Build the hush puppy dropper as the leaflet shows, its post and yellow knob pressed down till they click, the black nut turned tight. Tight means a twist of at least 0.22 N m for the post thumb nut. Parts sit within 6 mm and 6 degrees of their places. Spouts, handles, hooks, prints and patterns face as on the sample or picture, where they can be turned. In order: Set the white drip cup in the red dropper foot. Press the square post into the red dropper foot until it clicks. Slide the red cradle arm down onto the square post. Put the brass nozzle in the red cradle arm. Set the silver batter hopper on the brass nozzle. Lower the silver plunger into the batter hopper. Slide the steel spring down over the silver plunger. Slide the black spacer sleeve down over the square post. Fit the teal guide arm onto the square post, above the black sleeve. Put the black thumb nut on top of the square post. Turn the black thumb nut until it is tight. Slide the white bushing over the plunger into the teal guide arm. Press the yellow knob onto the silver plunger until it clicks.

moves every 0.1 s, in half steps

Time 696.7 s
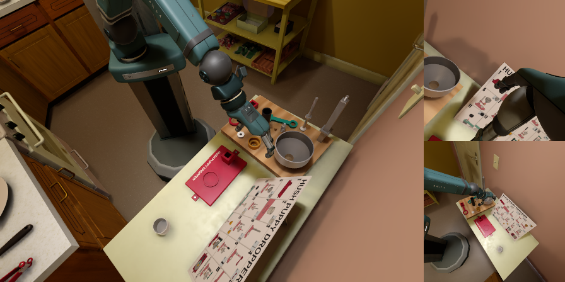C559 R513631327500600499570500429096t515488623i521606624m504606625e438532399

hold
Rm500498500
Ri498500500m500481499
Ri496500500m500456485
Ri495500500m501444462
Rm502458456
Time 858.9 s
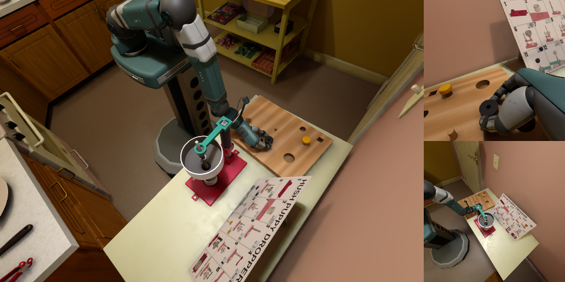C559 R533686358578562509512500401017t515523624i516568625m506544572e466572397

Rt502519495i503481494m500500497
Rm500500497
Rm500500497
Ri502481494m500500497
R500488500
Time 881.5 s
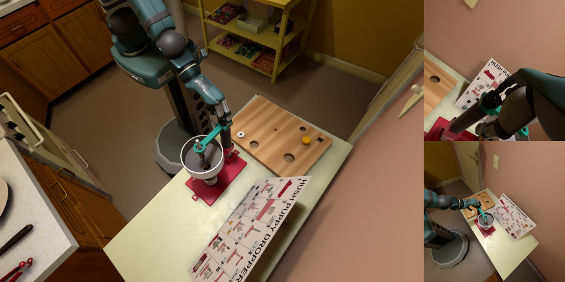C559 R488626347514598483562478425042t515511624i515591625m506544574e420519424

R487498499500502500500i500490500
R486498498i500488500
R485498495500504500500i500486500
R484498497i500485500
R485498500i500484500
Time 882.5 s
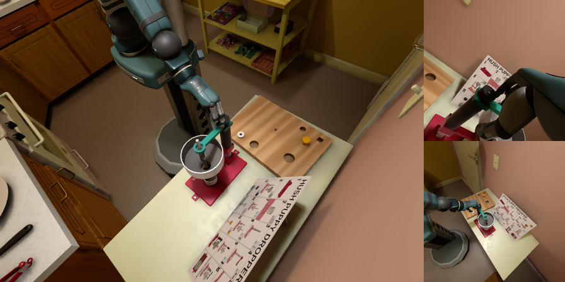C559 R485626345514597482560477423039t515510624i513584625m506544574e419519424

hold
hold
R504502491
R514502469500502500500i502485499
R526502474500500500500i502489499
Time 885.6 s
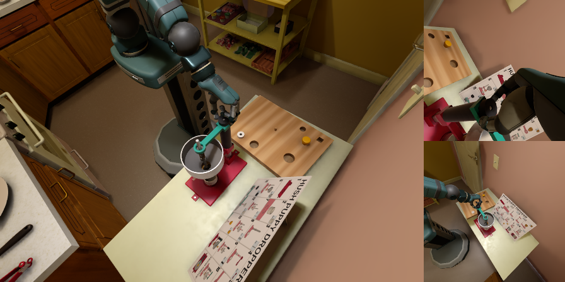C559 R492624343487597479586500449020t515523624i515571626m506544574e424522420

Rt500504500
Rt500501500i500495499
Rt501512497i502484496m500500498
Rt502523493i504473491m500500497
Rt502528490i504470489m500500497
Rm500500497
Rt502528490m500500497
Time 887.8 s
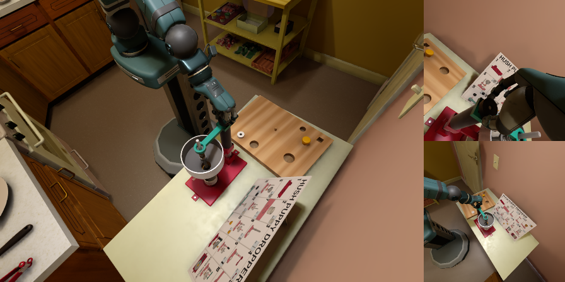C559 R492624342498600497567499426015t511526624i523567625m507545563e424522419

Rt511528490
hold
R501500503502500501500t512528490i497471488
R501500503503502499500
R499500502503506497500t512529489
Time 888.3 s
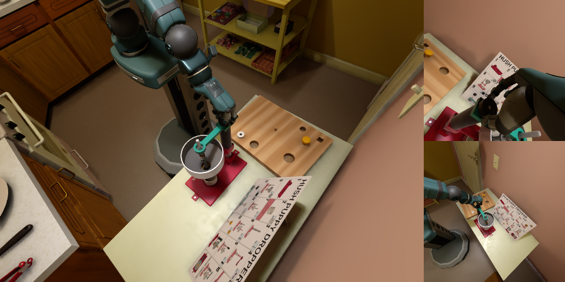C559 R492624342499600498566500425016t513525624i523567625m507545563e424522419

R499500502507512494500
R499500502508516492500t513529489
R499500502508518491500
R499500502507520488500
R497500501507520488500t516529489i497470487
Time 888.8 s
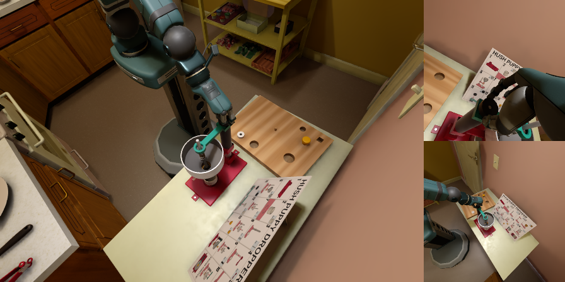C559 R492624342508600504553500415015t511526623i523567626m507545563e424522419

R498500499507518490500
R498500499505514493500
R494500498504510495500t520530489i502473490
R489500495502508496500t516530489i503475491
Rt505524491
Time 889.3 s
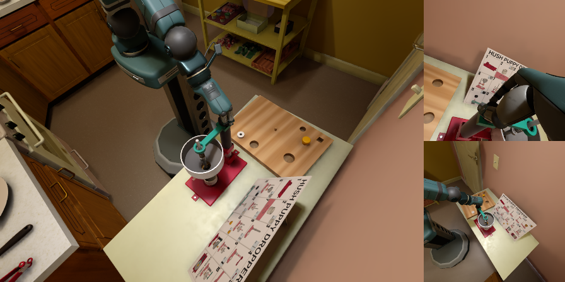C559 R494624343514599507546499411000t531540619i515564625m507545563e424522419

Rt489515495i504475490
Rt487505499
Rt490499501
Rt490494503i503483493m500500501
Rt488480507i501498499m500498504
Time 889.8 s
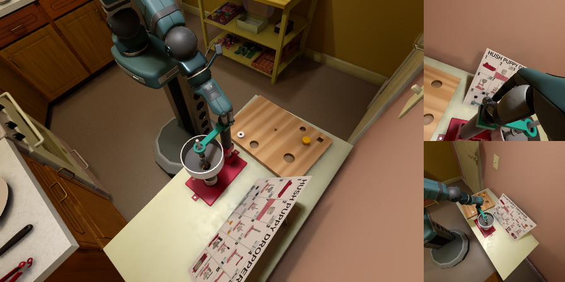C559 R494624342514599507546499411000t530550616i515562624m507545563e424522419

R481500503t488468508i500514501m500498507
Rt488465508i500518501m500499506
Rt483462507i499518501m500500504
Rt482469502i499508500m499501505
Rt492488500i500501500
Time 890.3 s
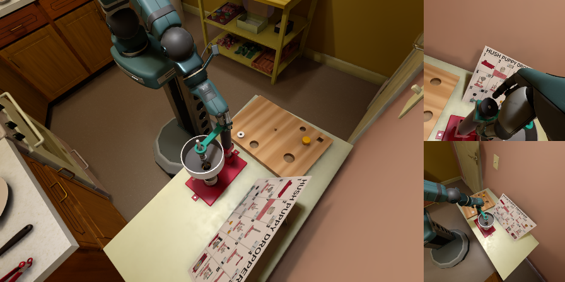C559 R491625342514599507545500411040t513507624i515581625m506543572e423522419

R502498501500500500500t499502500
R499498502t503508500
hold
R500500500499498502500
R500498500497494503500
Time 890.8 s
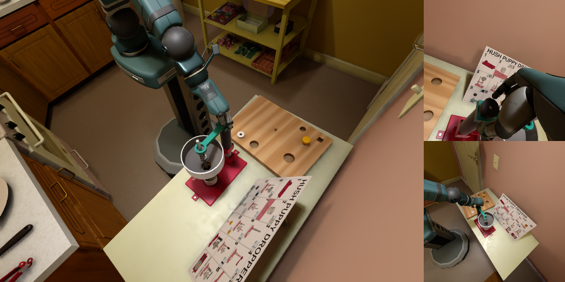C559 R492624343513599507546500411033t515514624i515579625m506544574e423522419

R500498500495490507500
R502500501492482509500
R503500503488478512500
R503500503487474514500
R503500503487472514500
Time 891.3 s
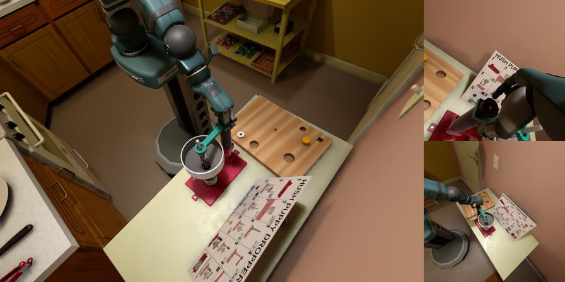C559 R492624343502600499563498422033t515514624i515579625m506544574e424522419

R503500503485472513500
R503500503485472515500
R502500505487472514500
R503500503487474514500
R503500503489478510500
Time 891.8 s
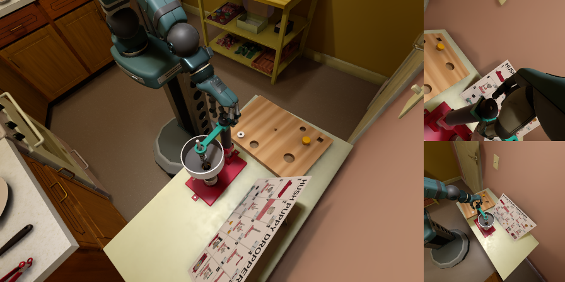C559 R492624343491598485581499441033t515514624i515579625m506544574e424522419

R503500503492482509500
R501498503492486508500
R499500502496492505500
R499500502499496502500
hold
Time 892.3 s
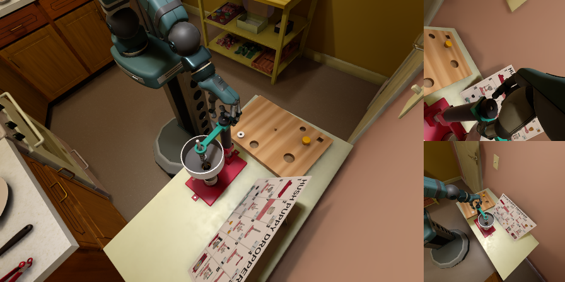C559 R492624343487597479586500449033t515514624i515579625m506544574e425522420

hold
Rt500504501i500495500
hold
Rt500504500i500495500
Rt501504500i500495500
Rt501504500
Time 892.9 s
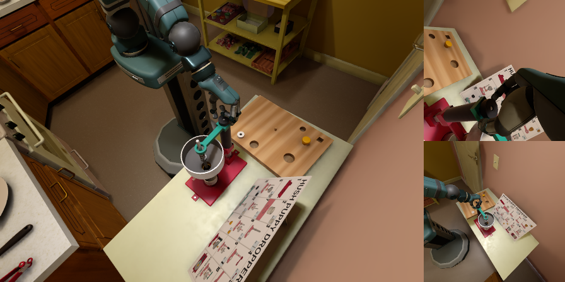C559 R492624343487597480586500448025t515519624i515573625m506544574e425522420

Rt500504500i499495500
Rt500504500i500495500
R500500500t500504500i500498500
Rt500504500i500501500
Rt500501500i500498500
R500500500501502498500t500509498i501488497m500500499
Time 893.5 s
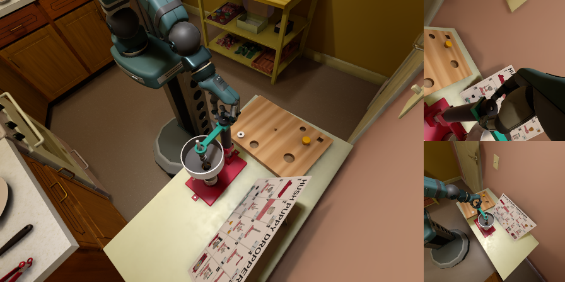C559 R492624343487597480586500449020t515523625i515572626m506544574e425522420

R501500498503506497500t501513497i502483496m501500497
R499500497507512494500i502485496
R497498497509518493500t501514497i501485497m500500497
R497498497512520492500t501515496i501485496m500500497
R497498497513522490500m500500497
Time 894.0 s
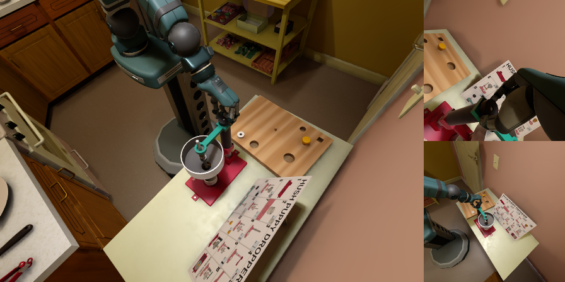C559 R492624343491599488579500438017t515524624i515569625m506544570e425522419

R497498497511520490500t502517495i503482495m500500497
R496500498508518491500m500500497
R496500498508514492500t502520495i503479494m500500497
R496498498506510496500t503523493i503477492m500500497
R498498499503506497500t503526492i503474491
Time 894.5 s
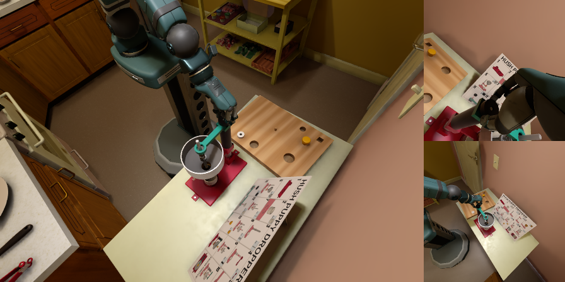C559 R492624343497600497568500427017t515525624i516568625m507544565e424522419

Rt504528490i503471489m500501498
Rt504529490
hold
hold
R496500498503506497500
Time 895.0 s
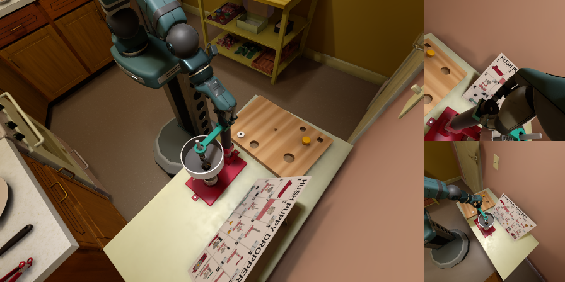C559 R492624343498600497568500426017t516525624i514568625m506545563e424522419

R496500498505512493500
R494498498508516492500
R494498498508520491500
R494500498507520488500
R494500499507518490500
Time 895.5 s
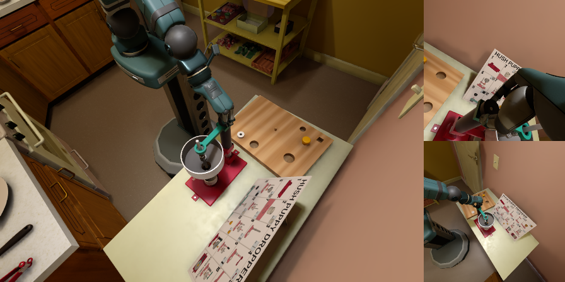C559 R492624343506600504556500417017t516525624i515568625m506545563e424522419

R496498500506514492500
R496498500504510495500
hold
R497500501501502498500
Rt501528490
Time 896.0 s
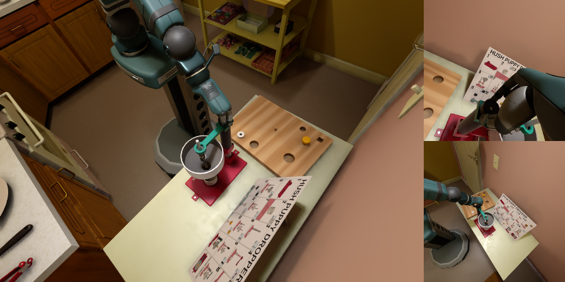C559 R492624343511599506549500413017t516525624i515568625m506545563e424522419

hold
hold
R496498500502506496500
R496498500503510493500
R496500500507516490500
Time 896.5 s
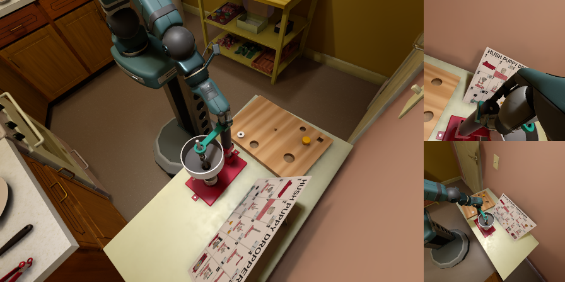C559 R492624343515599507545500411017t515525624i515568625m506545563e423522419

R494500499507520488500
R494500499506520485500
R494500499506518487500
R494500499504514491500
R496500500503510493500
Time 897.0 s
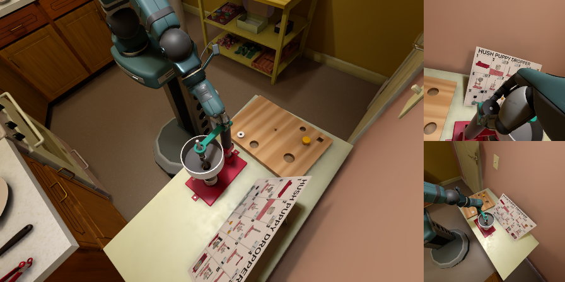C559 R492624343527596509530500405017t515525624i515568625m506545563e423521419

hold
hold
R496500500500506496500
R496500500501510492500
R495500502503514488500
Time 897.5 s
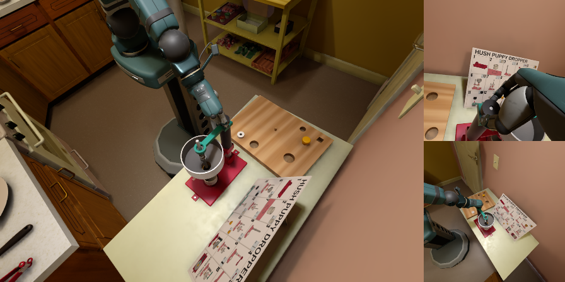C559 R492624343532594508525500403017t515525624i515568625m506545563e422521420

R493500501504516486500
R493500501505516485500
R493500501502514486500
R495500502502512490500
R495500502501508492500
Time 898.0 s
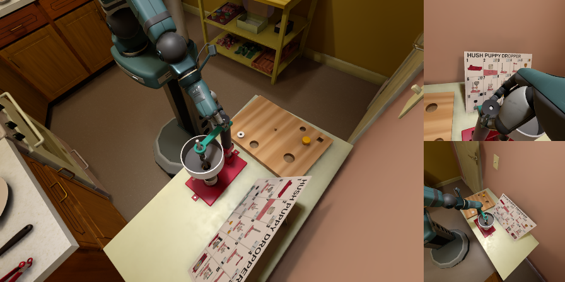C559 R492624343543590506513500401017t515525624i516568625m506545563e421521420

hold
R496500500501502498500
hold
hold
R495500502500504496500
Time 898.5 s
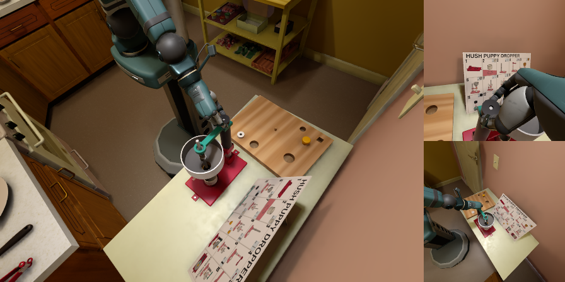C559 R492624343545589505511500401017t515525624i516568625m506545563e421521420

R495500502500508491500
R495500502501512487500
R493500501503514484500
R492502503501514483500
R492502503500512485500
